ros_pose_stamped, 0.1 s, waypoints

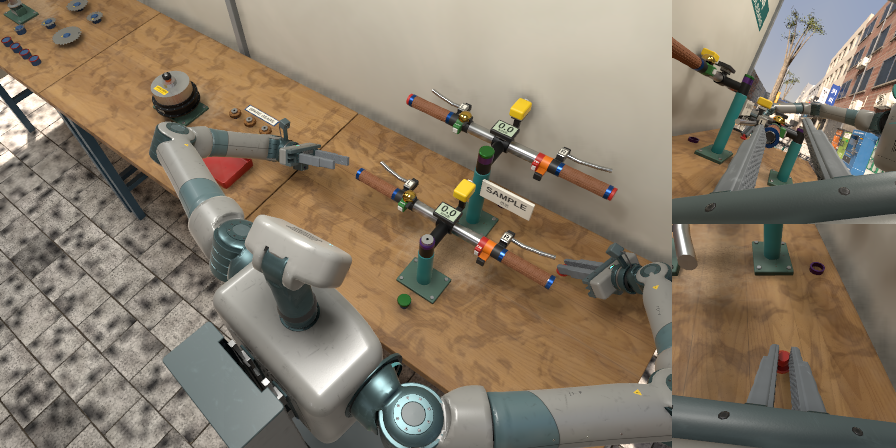R 710 -204 55, 10 71 -70, 99 -13 1, 15. L 482 397 191, 22 -94 28, -86 -4 52, 50. Base. Camera -108 -372 1279, 34 47 -82, 73 -68 -9
right_pose: {position: {x: 0.7100, y: -0.2038, z: 0.0550}, orientation: {x: -0.693, y: -0.609, z: -0.294, w: 0.250}}
right_gripper: {position: 0.0150}
left_pose: {position: {x: 0.4821, y: 0.3969, z: 0.1908}, orientation: {x: 0.556, y: -0.227, z: 0.461, w: 0.653}}
left_gripper: {position: 0.0503}
base: {forward: 0.0000, left: 0.0000, turn_left: 0.000}

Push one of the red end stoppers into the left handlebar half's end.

right_pose: {position: {x: 0.6949, y: -0.1764, z: 0.1606}, orientation: {x: -0.611, y: -0.657, z: -0.341, w: 0.280}}
right_gripper: {position: 0.0002}
left_pose: {position: {x: 0.4278, y: 0.3228, z: 0.2622}, orientation: {x: 0.519, y: -0.294, z: 0.344, w: 0.726}}
base: {forward: 0.0000, left: -0.0002, turn_left: -0.001}
